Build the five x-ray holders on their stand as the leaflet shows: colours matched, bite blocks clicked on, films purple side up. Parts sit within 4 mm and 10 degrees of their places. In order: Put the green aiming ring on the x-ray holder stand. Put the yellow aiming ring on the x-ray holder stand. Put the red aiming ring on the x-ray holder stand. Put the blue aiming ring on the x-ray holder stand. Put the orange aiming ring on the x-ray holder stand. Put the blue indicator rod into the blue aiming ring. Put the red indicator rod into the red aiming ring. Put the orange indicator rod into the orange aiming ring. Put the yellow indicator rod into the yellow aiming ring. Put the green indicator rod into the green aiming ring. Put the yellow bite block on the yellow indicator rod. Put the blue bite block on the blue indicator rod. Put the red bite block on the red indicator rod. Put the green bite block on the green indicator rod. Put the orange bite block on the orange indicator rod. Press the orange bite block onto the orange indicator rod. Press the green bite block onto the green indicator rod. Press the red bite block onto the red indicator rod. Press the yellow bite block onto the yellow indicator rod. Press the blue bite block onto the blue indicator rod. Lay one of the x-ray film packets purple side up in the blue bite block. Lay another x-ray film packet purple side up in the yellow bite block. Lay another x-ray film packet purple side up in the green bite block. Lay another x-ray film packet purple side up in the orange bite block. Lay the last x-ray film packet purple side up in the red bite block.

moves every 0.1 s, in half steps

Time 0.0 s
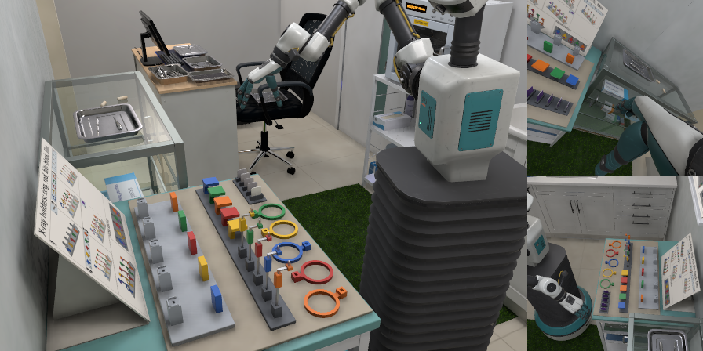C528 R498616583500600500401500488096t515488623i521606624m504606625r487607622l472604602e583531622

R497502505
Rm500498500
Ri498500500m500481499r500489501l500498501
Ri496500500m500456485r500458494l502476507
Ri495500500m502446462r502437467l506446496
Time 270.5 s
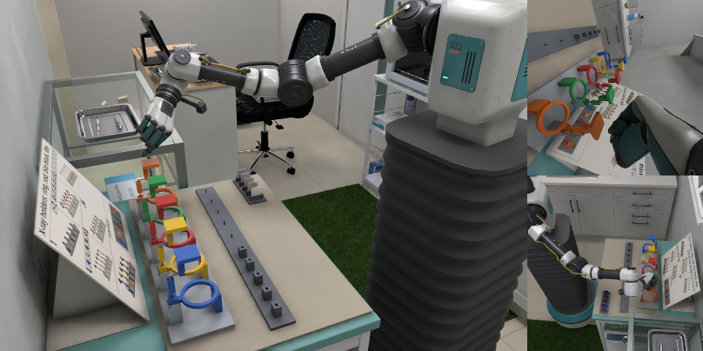C528 R425619504440574471539495408000t521544581i518548625m506544574r490541566l478539560e521586542

R499512494514500492500
R502516497510500495500
R504522500
R506528499
R506530502
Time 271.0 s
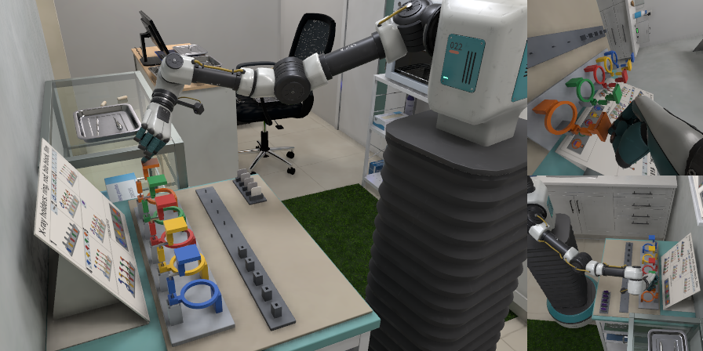C528 R424623503442578476538500408000t521544581i518547624m506544574r490541566l478539560e519583536

R504536500
R504536500i500502501
hold
hold
R503528502
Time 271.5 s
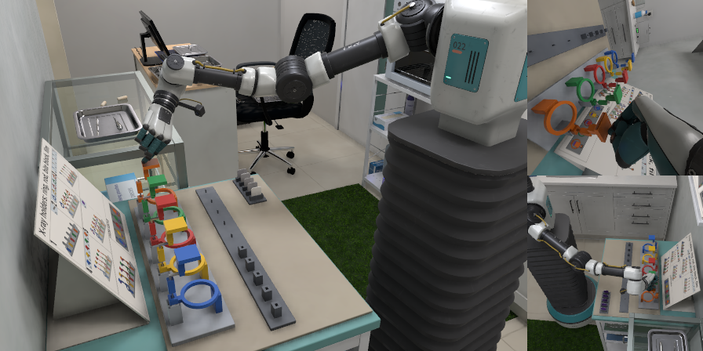C528 R424623503441577475538500408000t521544581i518545624m506544574r490541566l478539560e519583536

R503514502i499504501
R503498502
R503482499i499504501
R503474499i499505502
R504474498i499504501
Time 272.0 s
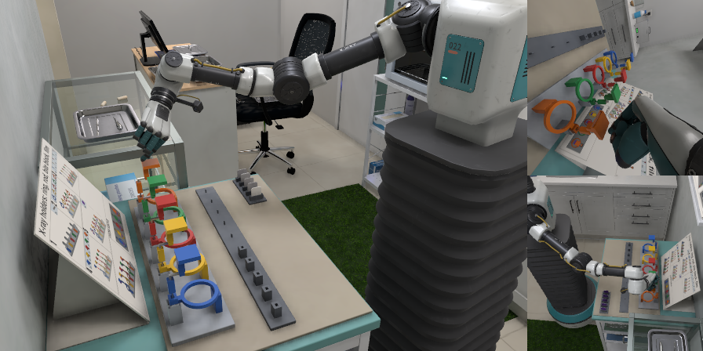C528 R424621503443579476538500408000t521544581i517549625m506544574r490541566l478539560e519583537

R508484498i500501500
hold
Ri500497499
Ri500497499
hold
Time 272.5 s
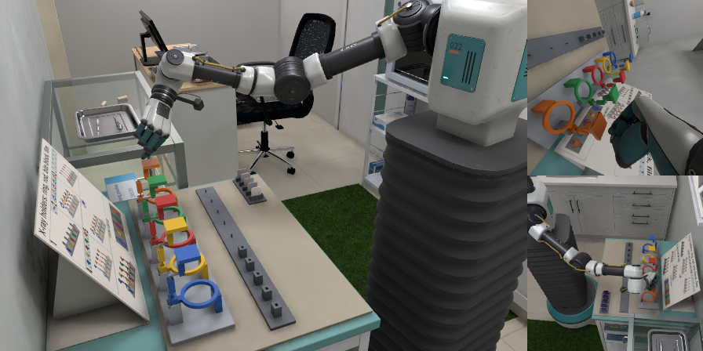C528 R424620503443579476538500408000t521544581i517547624m506544574r490541566l478539560e519583537

Ri500499500
hold
Ri500502501
hold
Ri500501500
R508488491501500498500
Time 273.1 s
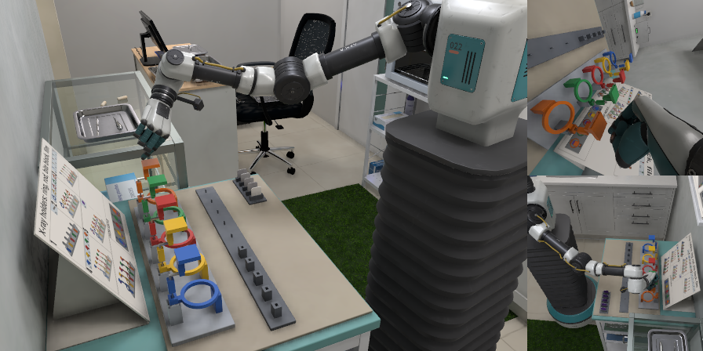C528 R424620503443579476538500408000t521544581i517548625m506544574r490541566l478539560e519583537

R512478477502500497500
R523468448503500492500i500499500
R533466426505500489500i500498500
R539480409506500487500i499500500
R537502408506502487500i500501500
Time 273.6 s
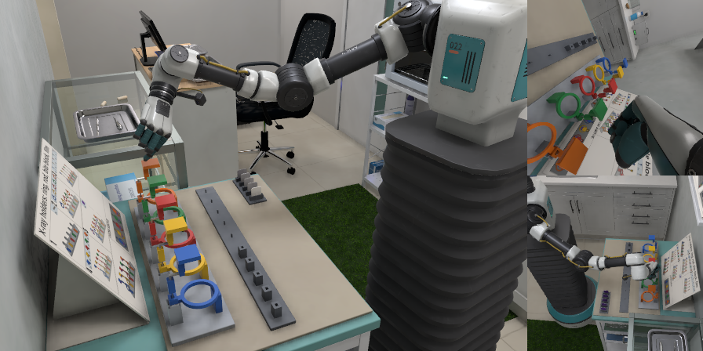C528 R430616488450584479538500408000t521544581i517547624m506544574r490541566l478539560e520586530

R530522427505502489500
R521532456503500492500
R512536481i500499500
R506536494i500498500
R504534500500500500500i500499500
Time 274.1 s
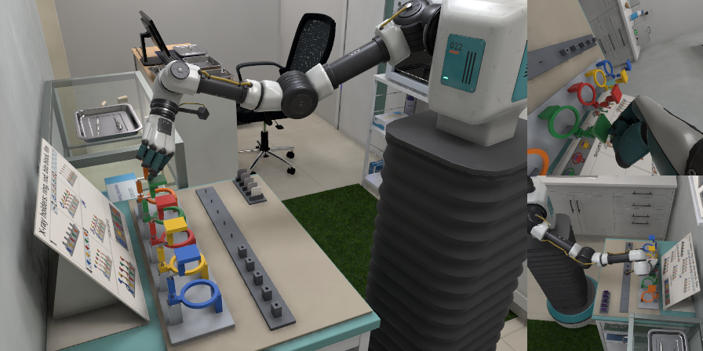C528 R433623480453586480538500407000t521544581i518545624m506544574r490541566l478539560e522588523

R506536502i500502501
R503538502
Ri499504501
R501536503
R501534503i499504501
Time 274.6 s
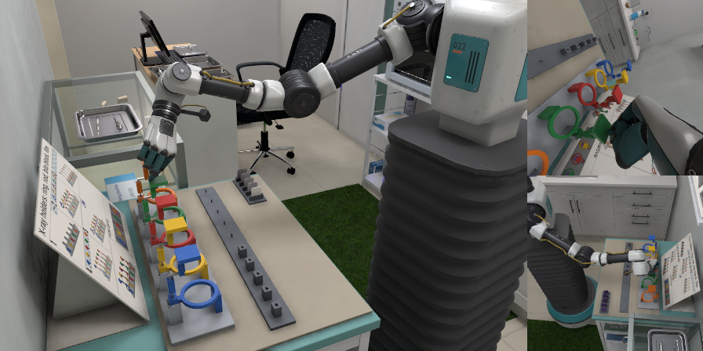C528 R434623480452585480538499407000t521543581i518544623m506544574r490541566l478539560e522588523

R502522501
R502506501
R502490501i499505502
R502476501
R503474499i499507502
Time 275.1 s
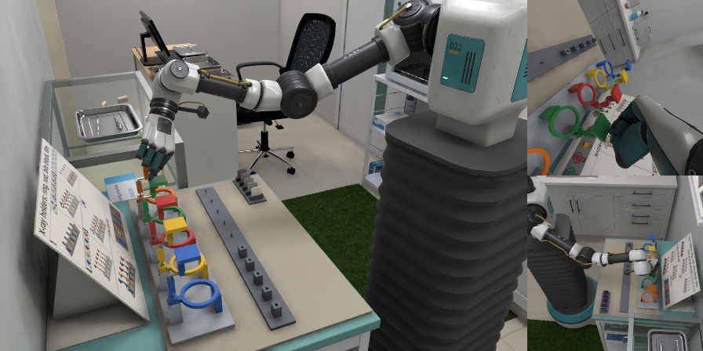C528 R433622480454587481538500407000t521544581i517548625m506544574r490541566l478539560e522588523

Ri500502501
Ri500499500
hold
hold
R503496499
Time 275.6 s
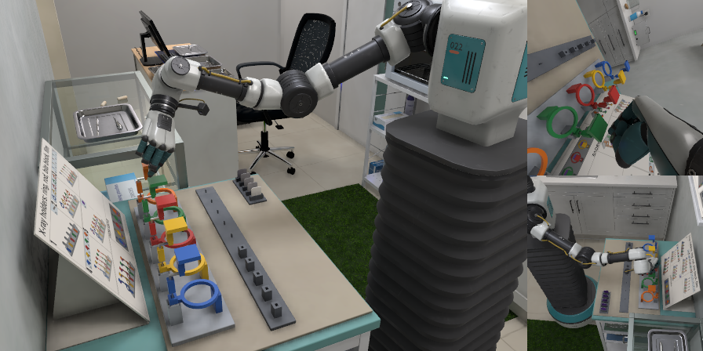C528 R434620480454587481538500407000t521544581i517547624m506544574r490541566l478539560e521588523

hold
hold
hold
R507486488
R514476474
R526466443
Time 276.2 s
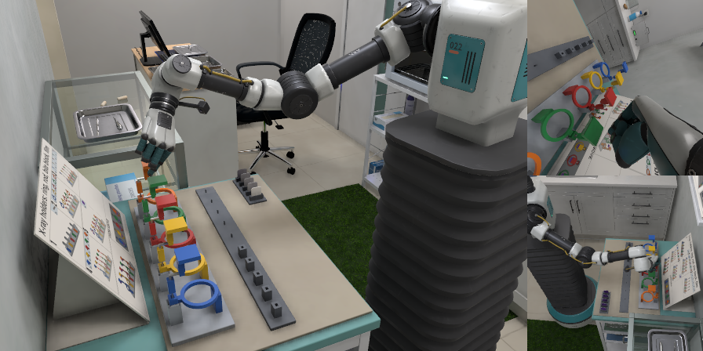C528 R435618477454586481538500407000t521544581i517547624m506544574r490541566l478539560e522588522

R536468421
R540486407
R538508410
R530526434
R517532461500500500500
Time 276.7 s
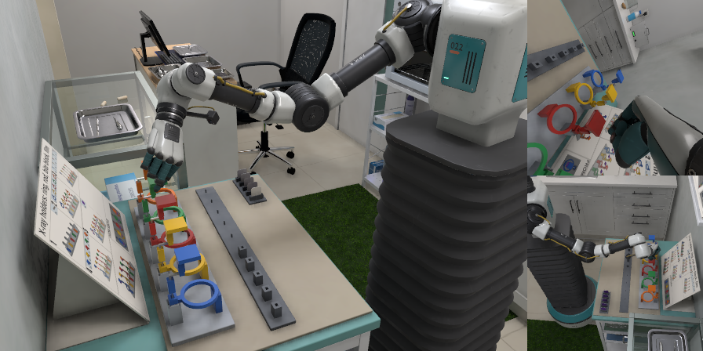C528 R443619458454587481538500407000t521544581i517547624m506544574r490541566l478539560e526593510

R509536486
R505536496
R504534500
R504536500
R504536500
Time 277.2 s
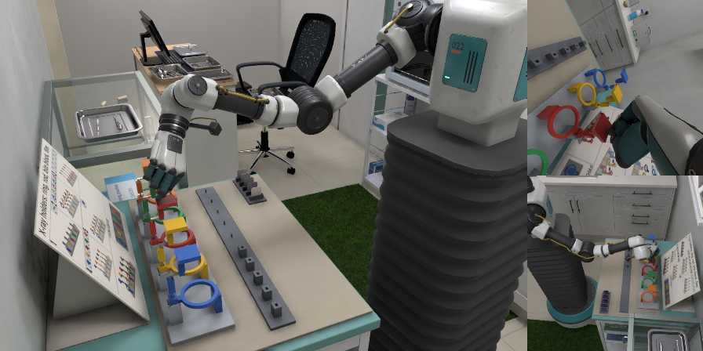C528 R443623456452586480538499407000t521544581i518545623m506544574r490541566l478539560e528594509

hold
hold
R501532503
R501518503
R501502503
R502486501i499504501
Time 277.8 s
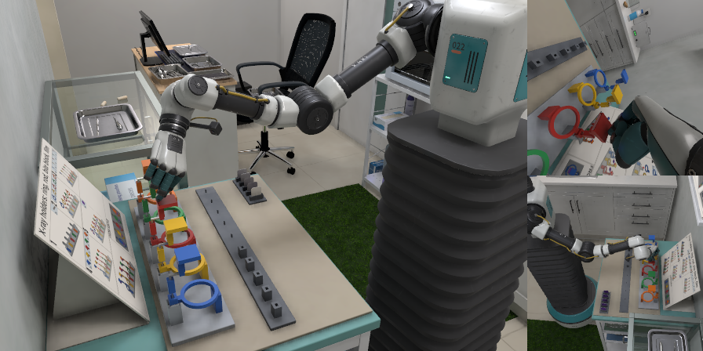C528 R443623457453586480538500407000t521544581i518545623m506544574r490541566l478539560e528594509

R503474499i499505502
R504474498
R506480499i500503501
Ri500501500
Ri500499500
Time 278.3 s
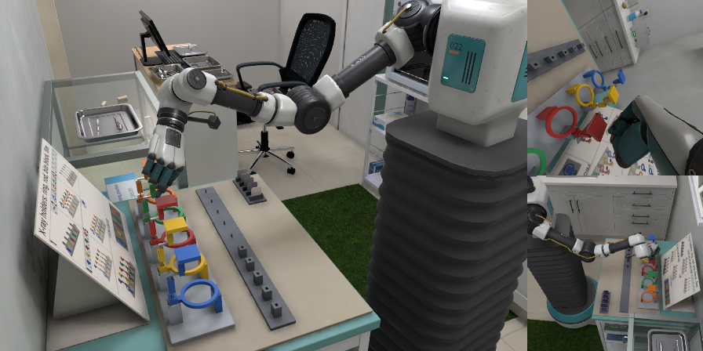C528 R443620457454587481538500407000t521544581i518547624m506544574r490541566l478539560e527594509

Ri500501500
hold
hold
Ri500499500
Ri500498499
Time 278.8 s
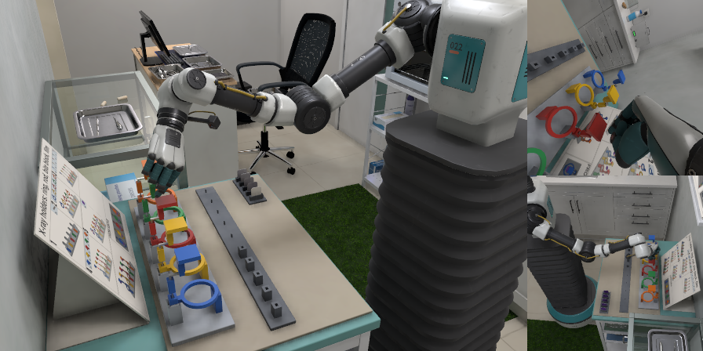C528 R443620457454587481538500407000t521544581i517548624m506544574r490541566l478539560e527593509

Ri500499500
Ri500501500
hold
R503498499
hold
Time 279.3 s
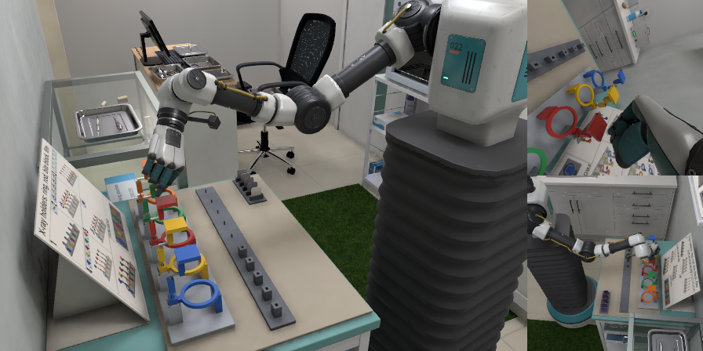C528 R443620457454587481538500407000t521544581i518545624m506544574r490541566l478539560e527593509

hold
R503496499i499502501
hold
hold
R507486488
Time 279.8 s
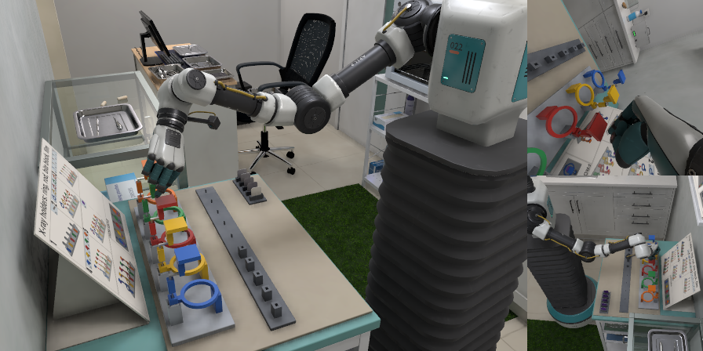C528 R443620457454587481538500407000t521544581i517547624m506544574r490541566l478539560e527593509

R513476473
R525466445
R536468421
R540484407
R538508410
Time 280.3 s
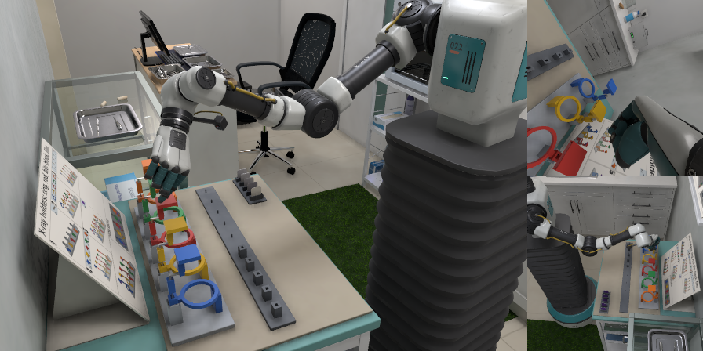C528 R449616441454587481538500407000t521544581i517547624m506544574r490541566l478539560e530592499

R530528434
R519534462
R510538485
R505536496
R504534500
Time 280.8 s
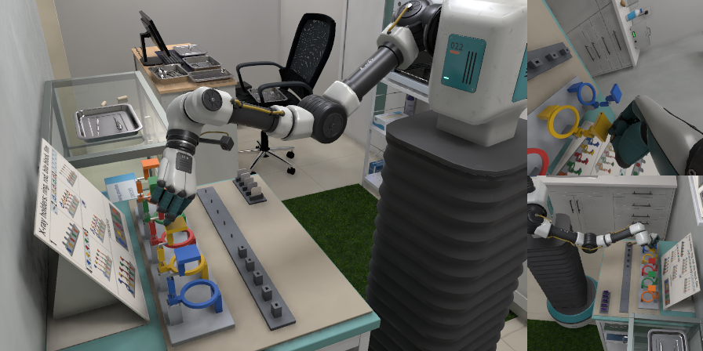C528 R452623433454586481538500407000t521544581i517546624m506544574r490541566l478539560e534594494

R504536500
R504538500i500502501
hold
R502536504i499506502
R501532503i499505502
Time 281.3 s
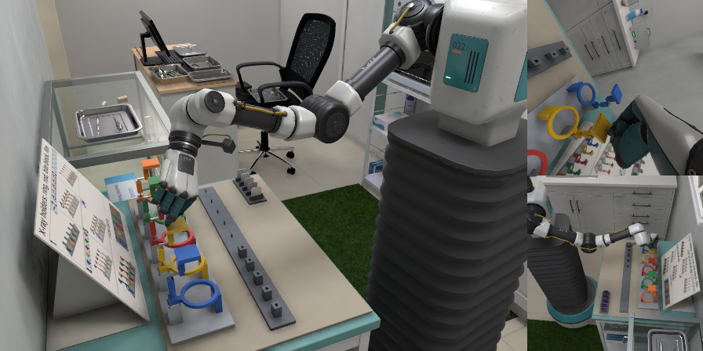C528 R452623433452585480538499407000t521544581i518544623m506544574r490541566l478539560e535594494

R501518503
R501502503i499506502
R502488501i499507502
R502476501i499507502
R503476499i499503501
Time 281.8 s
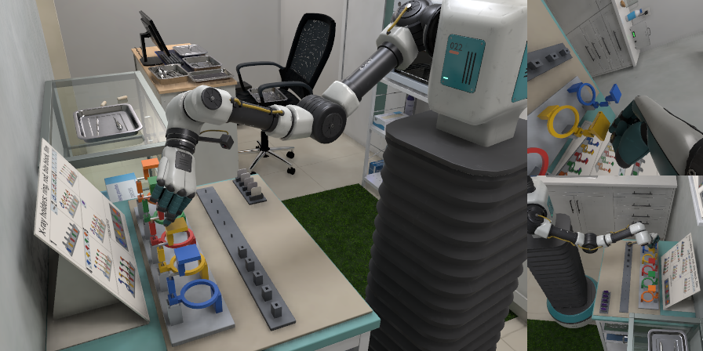C528 R452622434454587481538500407000t521544581i517551625m506544574r490541566l478539560e534594494

Ri500498500
R507492500
Ri500497499
R503496499
Ri500499500
hold
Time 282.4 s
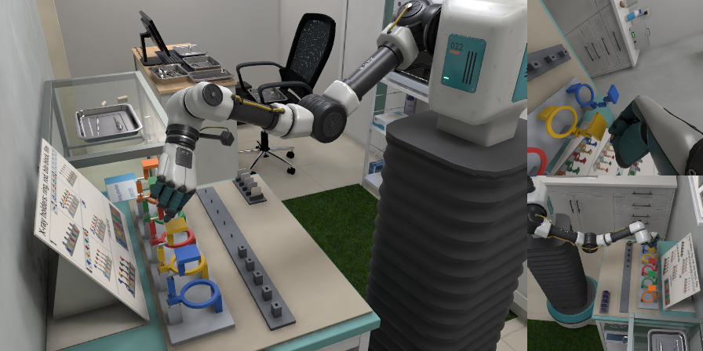C528 R452620434454587481538500407000t521544581i517548625m506544574r490541566l478539560e534593494

hold
R507486488
R515476472
R526466443
R535468423
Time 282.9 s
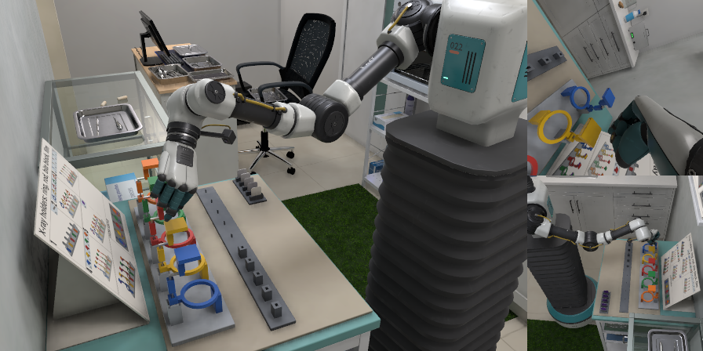C528 R454617429454587481538500407000t521544581i517547624m506544574r490541566l478539560e535592490

R539486409502500501500
R538508413
R532528435
R519534462
R510536485
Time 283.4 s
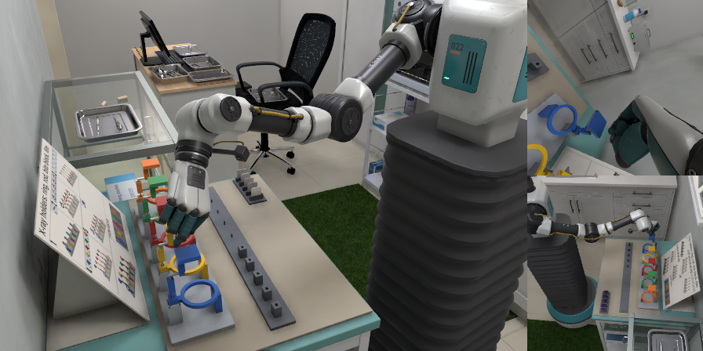C528 R462620411454587482538501407000t521544581i517547624m506544574r490541566l478539560e540587480

R506534494
R504534500
R504536500
R503538502
hold
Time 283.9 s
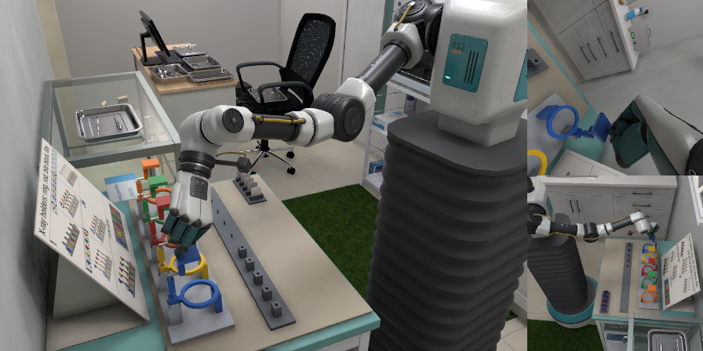C528 R462623410452586480538500407000t521544581i518545624m506544574r490541566l478539560e540587480

hold
R502532504
R502520504i499504501
R502502504
R503488502i499504501
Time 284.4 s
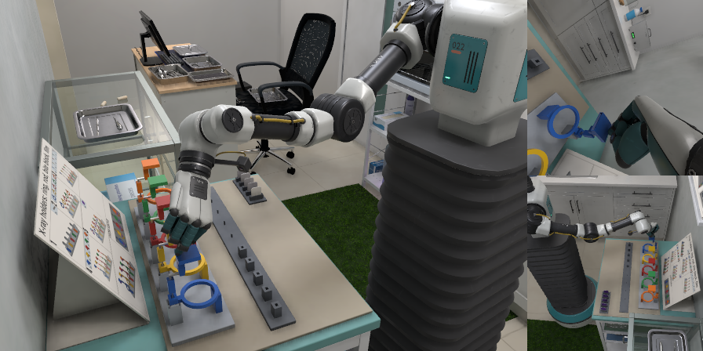C528 R462623410453586481538500407000t521544581i518545624m506544574r490541566l478539560e540588480

R503476502i499505502
R504474500
Ri500502501
hold
Ri500499500
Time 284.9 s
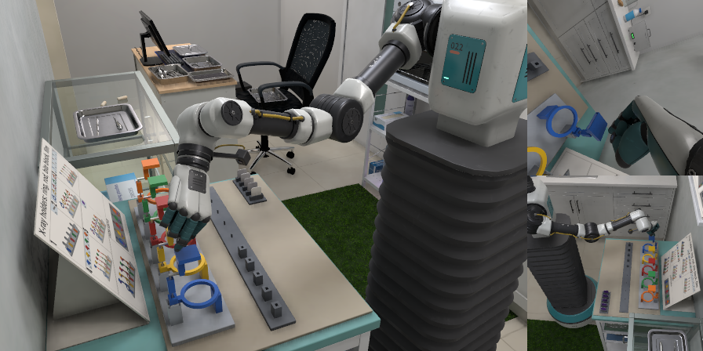C528 R462620411454587482538501407000t521544581i517549625m506544574r490541566l478539560e540587479

hold
hold
R503496499
hold
hold
R503486499
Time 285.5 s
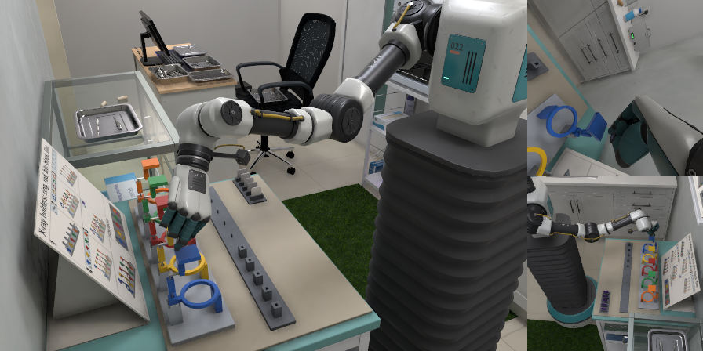C528 R462620411454587482538501407000t521544581i517547624m506544574r490541566l478539560e540587479

R503478499
R503472499
R504476500
R503482499
hold
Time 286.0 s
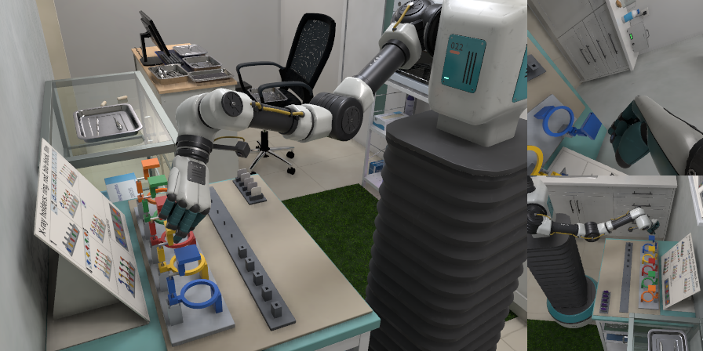C528 R462616411454587482538501407000t521544581i517547624m506544574r490541566l478539560e540586479

hold
hold
Rt499500502i499504501
Rt499500514i498518504
Rt497484536i497537504
Rt495456540i498547500
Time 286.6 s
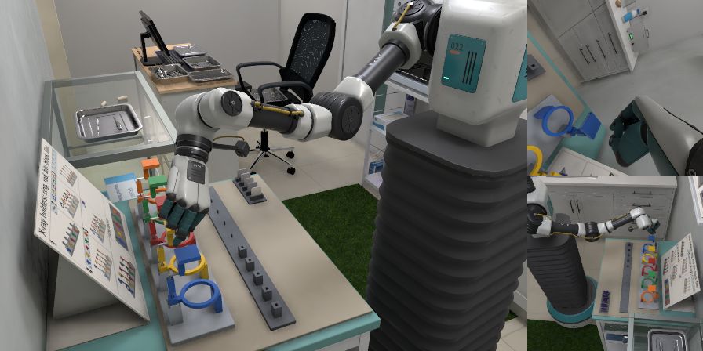C528 R462616411454587482538501407000t520542598i515563628m506544574r490541566l478539560e540586479

Rt495446525i500542496l501500500
Rt497462507
Rt499483498
hold
hold
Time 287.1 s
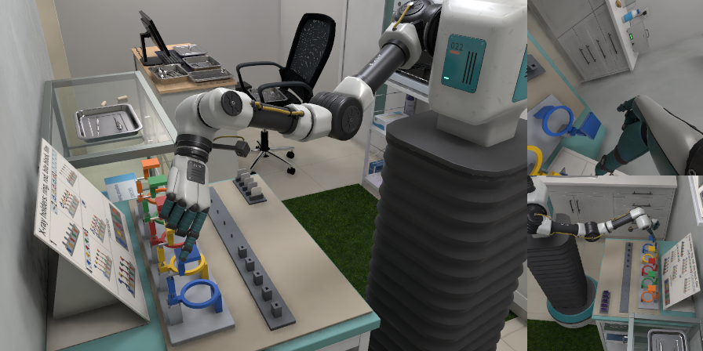C528 R462616411454587482538501407071t515489623i515605624m506544574r490541566l479539560e540586479

Rt500499500i500501500
R506498509t500511501i500488501
R511500524499500497500
R517506551500502493500t500513501i500487500
R525510577500502488500i499488500
R528514598501502487500i500486500
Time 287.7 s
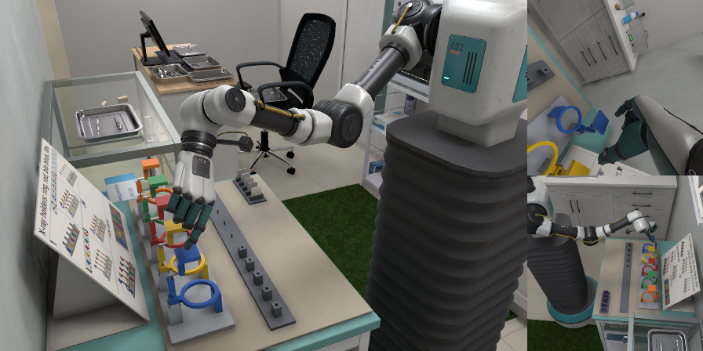C528 R464617419457588482537499407048t515503626i515588625m506544574r490541566l479539560e541594484

R531514607502502485500t500503498i500487500
R534516611502502485500t500509499i500488500
R534518611502504485500t500511500i500488500
R534520611501504484500t500512500i500488500
R534520611502502482500t500511500i500490500
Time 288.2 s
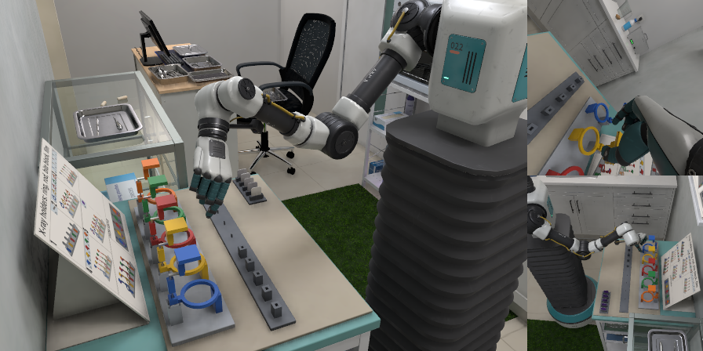C528 R472622446467593483534496406026t515515624i515568625m506544574r490541566l479539560e543609503

R533520613502502482500t500510500i500495500
R533522613502502482500t500510500i500497500
R533524613501504484500t500511500
R534526611501502484500t500502499i500495499l500500499
R532528610501502484500t500505498i501492497m500500498r500500498l500501498
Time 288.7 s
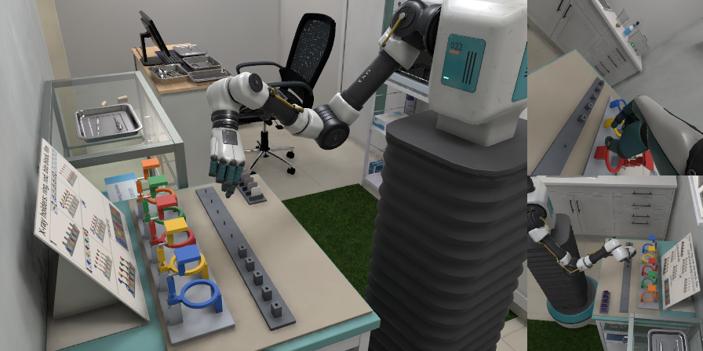C528 R479628471478596485532492405009t515529624i515561625m506544574r490541566l479539560e544614535

R532528610501502484500t500501500i500499500m501500500r500499500l501500500
R530530609502504485500t500507499i500497499m500500499r500500499l501500499
R531532607502504485500t501511498i501493498m500500497r500500497l501500497
R532536606501502484500t500501501i499504501m500500501r500500501l500500501
R532540606501502484500t500499501i500502501m500500501r500500501l500500501
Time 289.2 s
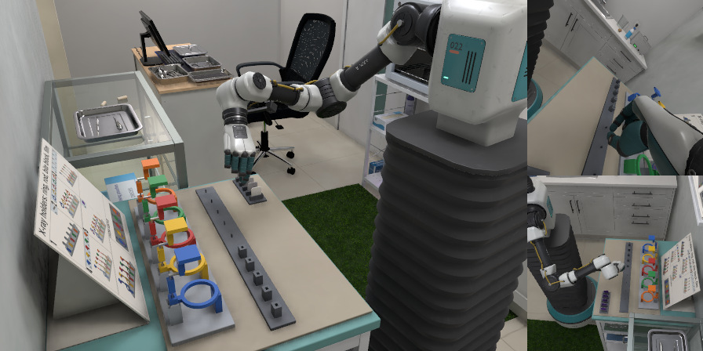C528 R488637501492599487528490405000t516537623i517554623m506544572r490540564l479539557e548604570

R528542601501504484500t500495502i499508502m500500502r500500502l500500502
R526544594502504485500t500497501
R522538578501502487500
R517528556501500491500
R510516532500500496500
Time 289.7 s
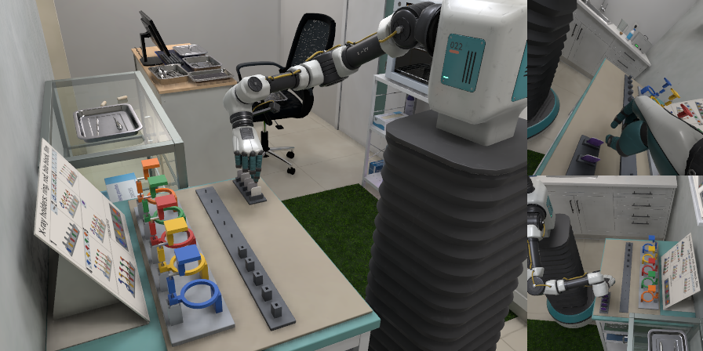C528 R494647522503599487525487404005t515532625i516561625m506544574r490540566l479539559e552588588

R506506513
hold
hold
hold
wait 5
R500498496
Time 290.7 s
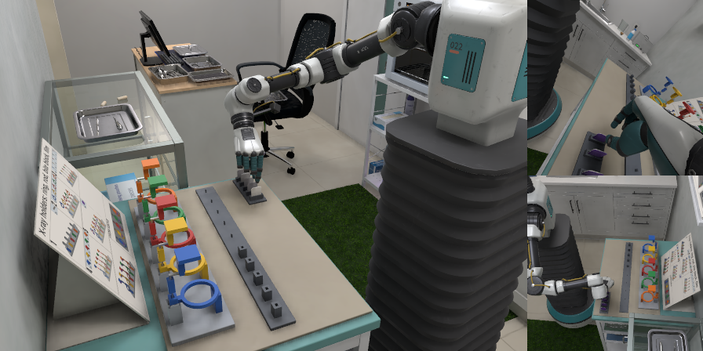C528 R494648524503599488525487404006t515532625i516561625m506544574r490540566l479539559e552587589

hold
R499498497
hold
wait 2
R503512499501500498500
R503528499
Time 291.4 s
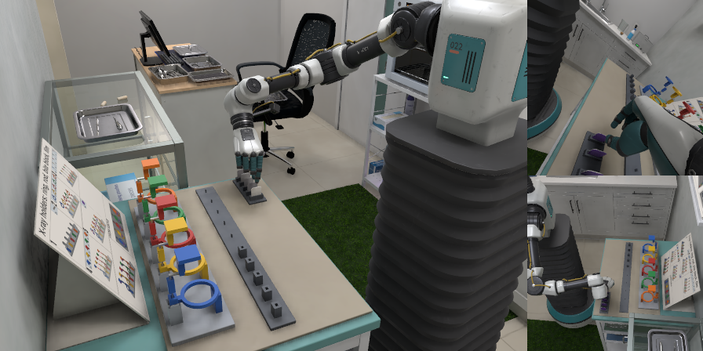C528 R494648524503599488525487404006t515532625i516561625m506544574r490540566l479539559e552589588

R503538499
R501534498500498500500
R501520498
R501506498
hold
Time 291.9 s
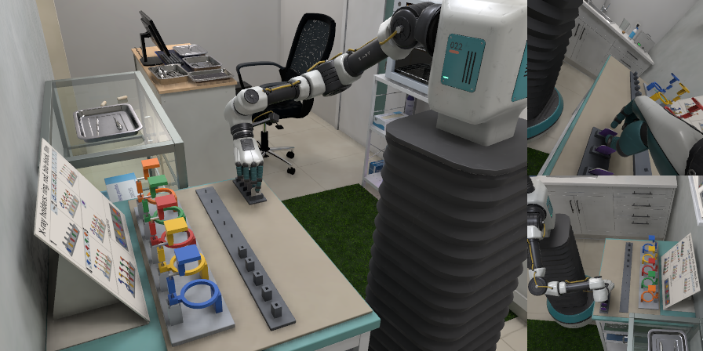C528 R494656524504599488526487404006t515532625i516561625m506544574r490540566l479539559e554595584

Rt500507500i500495500
hold
Rt500507500i501495500
Rt500506500i501495500
Ri501495500
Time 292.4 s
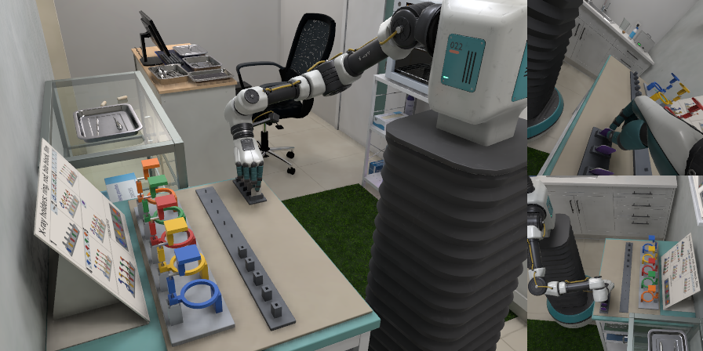C528 R494656524504599488526487404000t515541625i516555626m506544574r490540566l479539559e554595584

hold
Rt500506498i500495498
Rt501511496i501491496m500500497r500500497l500500498
Rt501514494i502488495l501500497
R501490498t501512495m500500497r500500497
